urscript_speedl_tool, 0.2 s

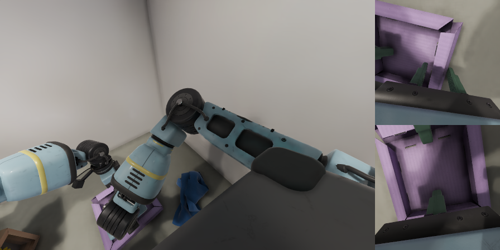R -209 567 134, -21 95 22, 73 0 69, 0. L -301 548 241, 9 99 -11, -67 14 73, 48. Base. Camera 583, 0 65 76, 100 0 0

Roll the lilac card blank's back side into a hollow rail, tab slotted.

speedl(in_tool([0.000, 0.000, 0.000, 0.00, 0.00, 0.00]), a=5) # right
rq_move(255) # right
speedl(in_tool([0.000, 0.014, -0.003, -0.07, 0.00, 0.04]), a=5) # left
rq_move(143) # left
set_base([0.000, 0.000, 0.00])
